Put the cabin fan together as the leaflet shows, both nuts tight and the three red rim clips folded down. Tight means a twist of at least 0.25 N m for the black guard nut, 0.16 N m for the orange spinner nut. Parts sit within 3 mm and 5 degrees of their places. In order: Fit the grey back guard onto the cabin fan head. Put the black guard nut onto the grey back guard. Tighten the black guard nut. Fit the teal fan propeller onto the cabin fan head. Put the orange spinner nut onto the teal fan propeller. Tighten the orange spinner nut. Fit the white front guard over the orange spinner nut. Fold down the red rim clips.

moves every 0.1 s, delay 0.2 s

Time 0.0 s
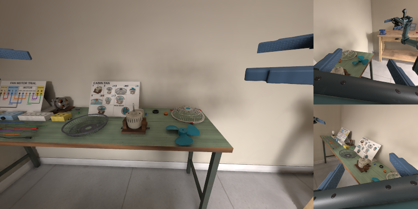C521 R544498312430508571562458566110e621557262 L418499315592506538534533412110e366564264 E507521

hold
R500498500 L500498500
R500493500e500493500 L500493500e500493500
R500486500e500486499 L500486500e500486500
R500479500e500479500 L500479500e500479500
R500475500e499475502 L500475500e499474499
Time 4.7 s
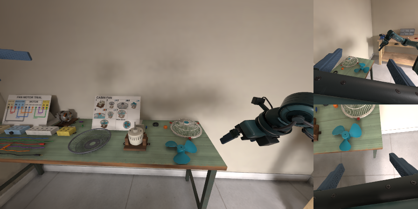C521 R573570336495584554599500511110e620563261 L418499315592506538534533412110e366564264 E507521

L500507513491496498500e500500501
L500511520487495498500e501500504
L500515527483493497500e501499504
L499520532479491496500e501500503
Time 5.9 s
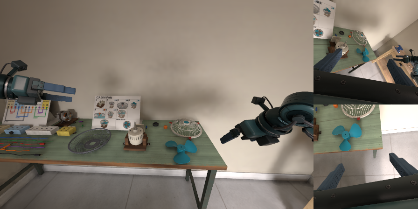C521 R573570336495584554599500511110e620563261 L416527350574534558567456440110e367563267 E507521

L482564532472470495500
L479566527474469496500e501498504
L476564522477468498500e500496502
L474562517481468499500e500497502
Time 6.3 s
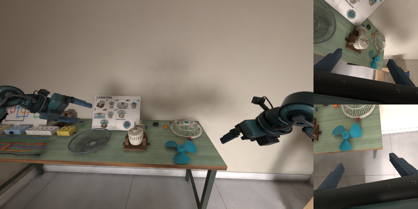C521 R572570336494584554599500511110e620563261 L409557368550559563575433503110e368563269 E507521

L473559512484469500500e501499503
L471556508487471500500e501499503
L472550504490472501500e500497501
L472545500492474502500e500498501
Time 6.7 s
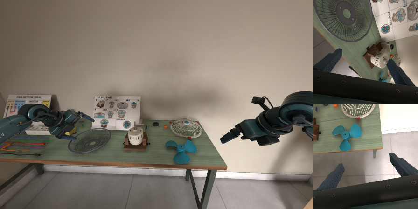C521 R573570336494584554599500511110e620563261 L399581374525574562563439548110e368562271 E507521

L474539499495477503500e500498501
L476535497496480503500e501500503
L479529497498482503500e501501502
L482523496499485503500e500499500
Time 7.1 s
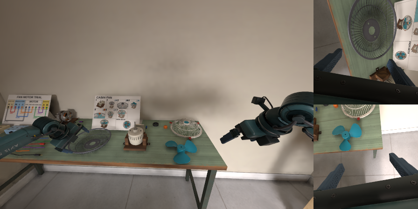C521 R573570336494584554599500511110e620563261 L386603375498582557537448577110e368561271 E507521

L485518496500489502500e500499501
L487514497500491502500e500499500
L491510498500494501500
L496505499500497501500
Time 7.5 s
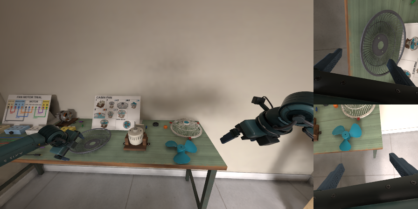C521 R573570336494584554599500511110e620563261 L378612374484583554522450584110e369561272 E507521

hold
hold
hold
L502492495500500500460
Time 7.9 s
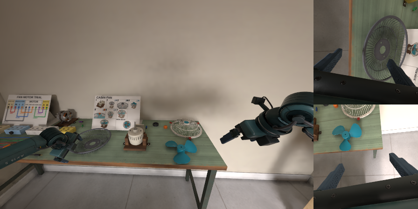C521 R572570336494584554599500511110e620563261 L376614373480583553519451585110e369561272 E507521

L503486491500500500460
L502490494500500500460
L500500500500500499460
L499509506500500499460
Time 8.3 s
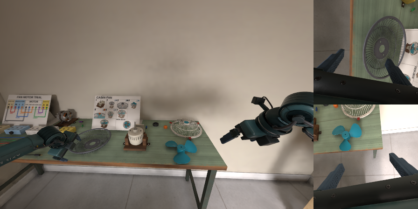C521 R573570336494584554599500511110e620563261 L377611371480583553520451585100e368560270 E507521

L498512508500500500460
L498508505500500500460
L499503501500500500463
hold
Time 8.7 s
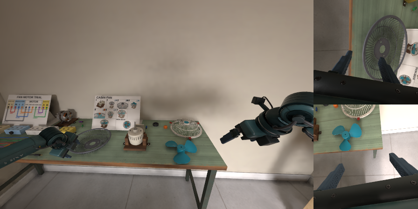C521 R573570336494584554599500511110e620563261 L377614373481583553519450585064e369561271 E507521

hold
hold
hold
L499501501
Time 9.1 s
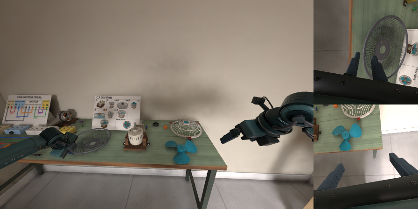C521 R573570336494584554599500511110e620563261 L376614373481583553519450585028e369561272 E507521

L494507504
L489514507
L487521511500500501500
L488524514501500501500
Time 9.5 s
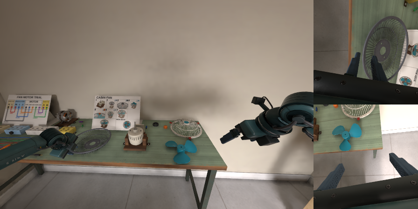C521 R572570336494584554599500511110e620563261 L375616374481583553519450585027e369562272 E507521

L492523514
L495518512
L497512509
L498508506
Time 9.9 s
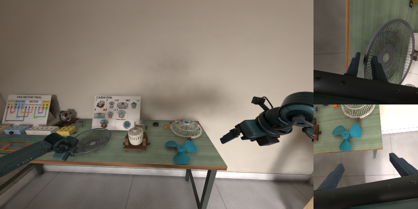C521 R573570336494584554599500511110e620563261 L370626380480582553519450584027e372567276 E507521

L499504503
hold
hold
L500500500500500500473
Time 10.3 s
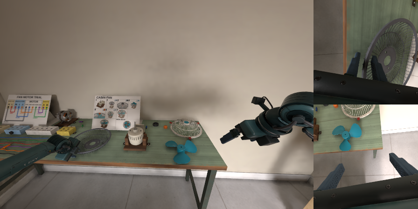C521 R572570336494584554599500511110e620563261 L370629382480582553520450584027e375569279 E507521

hold
hold
hold
hold
L500499500
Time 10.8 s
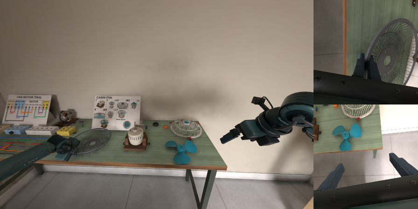C521 R572570336494584554599500511110e620563261 L370629382480582553520450584008e375569279 E507521

L500498500
L500492500
L500485500
L501477501
L503471500
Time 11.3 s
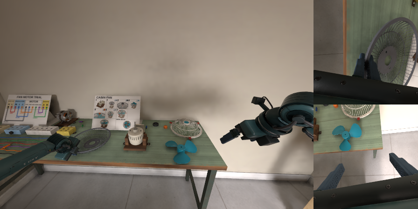C521 R573570336494584554599500511110e620563261 L370628382480583553520451585008e375569279 E507521

L509464500
L516460500
L523459501
L527460500e500489505
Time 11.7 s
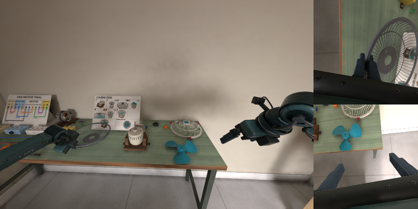C521 R573570336494584554599500511110e620563261 L373614382480583553520451585008e373565278 E507521

L530461500
L531462500501500500500
L532463500
L531465501
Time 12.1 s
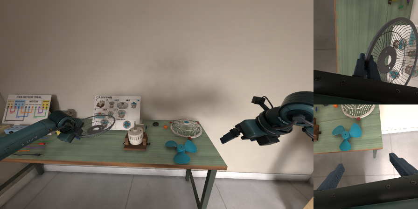C521 R572570336494584554599500511110e620563261 L382599382480583553519451585008e373561281 E507521

L526468501
L523473500
L519478500
L514483500
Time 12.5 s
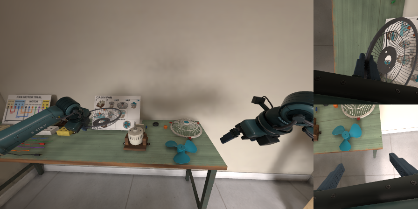C521 R572570336494584554599500511110e620563261 L396583382480582553519451585008e377558286 E507521

L508490500
hold
L500500500501500500500
hold
